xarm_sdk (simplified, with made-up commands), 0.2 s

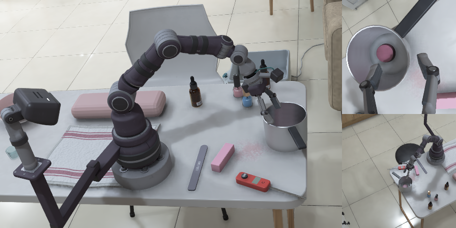R 337 179 127, 37 8 -92, 0 -100 -8, 53. Camera 712 -852 908, -46 69 -56, 88 44 -19
arm.set_servo_cartesian([337.0, 178.9, 126.8, -175.0, -21.9, -1.8])
arm.set_gripper_position(488)

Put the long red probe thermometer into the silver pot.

arm.set_servo_cartesian([319.8, 111.8, 110.8, -175.6, -21.1, -5.1])
